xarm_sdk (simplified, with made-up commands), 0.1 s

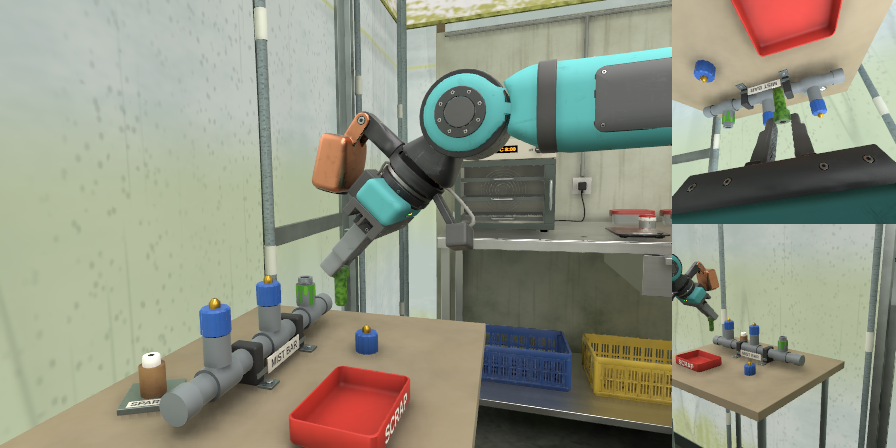R 452 16 176, 69 3 -72, -6 100 -1, 20. Camera 192 473 277, 49 -86 -10, -87 -49 -3
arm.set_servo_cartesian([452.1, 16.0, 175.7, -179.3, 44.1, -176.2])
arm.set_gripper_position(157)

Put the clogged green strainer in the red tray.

arm.set_servo_cartesian([423.2, 46.7, 130.4, -180.0, 43.6, -172.7])
arm.set_gripper_position(82)
